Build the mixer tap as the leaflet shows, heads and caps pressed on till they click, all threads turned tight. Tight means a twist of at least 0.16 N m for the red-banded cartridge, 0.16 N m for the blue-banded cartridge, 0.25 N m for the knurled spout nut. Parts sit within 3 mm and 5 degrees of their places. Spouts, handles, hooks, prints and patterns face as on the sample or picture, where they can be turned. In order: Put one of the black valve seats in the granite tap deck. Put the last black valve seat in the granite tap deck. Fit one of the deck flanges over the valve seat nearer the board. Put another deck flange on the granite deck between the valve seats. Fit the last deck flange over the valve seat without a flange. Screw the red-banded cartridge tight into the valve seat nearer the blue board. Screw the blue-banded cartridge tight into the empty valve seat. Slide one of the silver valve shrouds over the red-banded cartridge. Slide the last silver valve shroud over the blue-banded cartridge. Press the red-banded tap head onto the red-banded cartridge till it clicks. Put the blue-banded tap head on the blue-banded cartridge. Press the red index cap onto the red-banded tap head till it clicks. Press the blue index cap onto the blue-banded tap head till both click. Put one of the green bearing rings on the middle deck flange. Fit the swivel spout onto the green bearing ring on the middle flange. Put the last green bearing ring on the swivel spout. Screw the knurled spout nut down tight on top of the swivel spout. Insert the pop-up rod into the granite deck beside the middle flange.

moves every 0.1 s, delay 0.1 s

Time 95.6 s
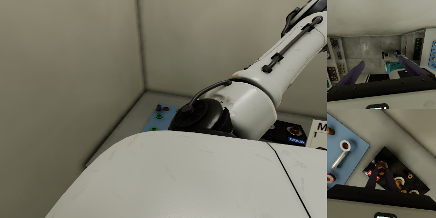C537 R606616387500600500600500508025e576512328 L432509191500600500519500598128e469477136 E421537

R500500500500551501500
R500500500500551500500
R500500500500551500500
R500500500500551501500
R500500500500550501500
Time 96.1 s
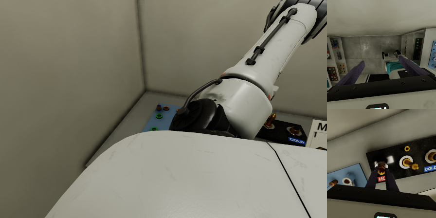C537 R606616387500600500564500423025e570509334 L432509191500600500519500598128e469477136 E421537

R500500500500550500500
R500500500500551500500
R500500500500551500500
R500500500500551500500
R500500500500551501500
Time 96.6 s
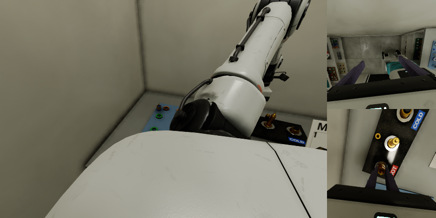C537 R606616387500600500474500404025e563508340 L432509191500600500519500598128e469477136 E421537

R500500499500551500500
R500500499500551500500e491503509
R500500499500550500500e497501503
R500500499500545500500e500501501
R500500499500537500500e501501501
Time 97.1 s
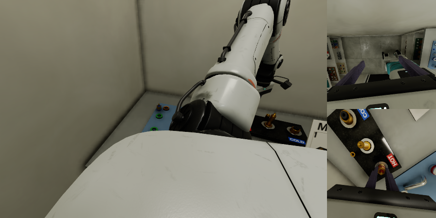C537 R606616387500600500406500465025e557509344 L432509191500600500519500598128e469477136 E421537

R500500499500525500500e503500499
R500500499500512500500
R500500500
hold
hold
R500500500500503500518
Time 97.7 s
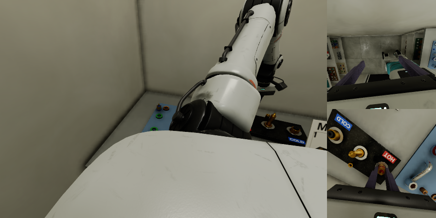C537 R606616387500600500400500491026e558509344 L432509191500600500519500598128e469477136 E421537

hold
hold
hold
hold
hold
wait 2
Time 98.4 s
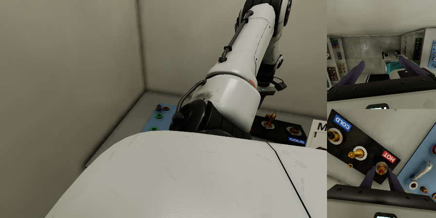C537 R606616387500600500400500494044e558509344 L432509191500600500519500598128e469477136 E421537

R500491500
R500480500500499500503
R499465501500494500500
R494455503500489501500
R481458510500483501500
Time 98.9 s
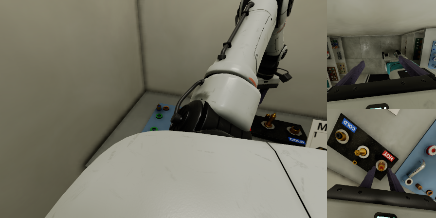C537 R605605387501600500401501488047e556505343 L432509191500600500519500598128e469477136 E421537

R467470518500478500500
R456486524500476500500
R452497526500476501500
R450502525500476501500
R450503524500476500500
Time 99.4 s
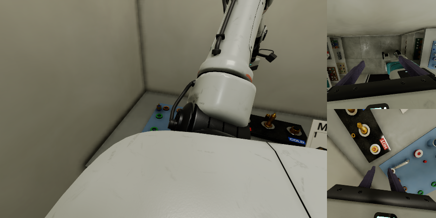C537 R585594398500600500414500449047e546496342 L432509191500600500519500598128e469477136 E421537

R449503523500476500500e486499505
R448503520500476501500
R448503518500476501500
R447504516500476501500
R446504513500476501500
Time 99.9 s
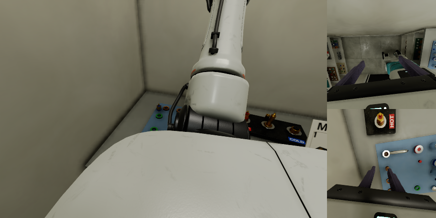C537 R556596410500600500446500416047e537495345 L432509191500600500519500598128e469477136 E421537

R445504511501476501500
R445505508501476501500
R445505506500476500500
R445506503500476500500
R445506501500476501500
